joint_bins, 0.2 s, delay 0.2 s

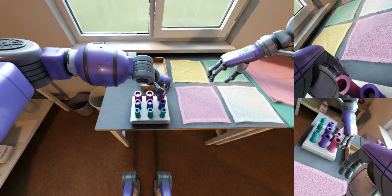R joints 102 72 -63 93 116 -78 -61, 486 -311 199, 0 0 -100, 20 98 0, 46, tips 15 17 125, 23 77 126, 6 77 125, -10 40 66. L joints 116 24 -101 107 53 -51 51, 488 -76 98, -1 -2 -100, -69 73 0, 31, tips 15 -23 125, 24 -69 126, 7 -69 125, -10 -42 56. Torso joints 346. Base. Head 0 55. Camera 181 0 495, 57 0 -82, 0 -100 0

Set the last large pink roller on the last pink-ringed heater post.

128 128 128 128 128 128 128 120 128 128 128 128 128 128 128 128 128 128 128 128 128 128 128 128 128 128 128 43 128 128 128 128 128 128 128 128 128 128 128 128 128 128 128 128 128 128
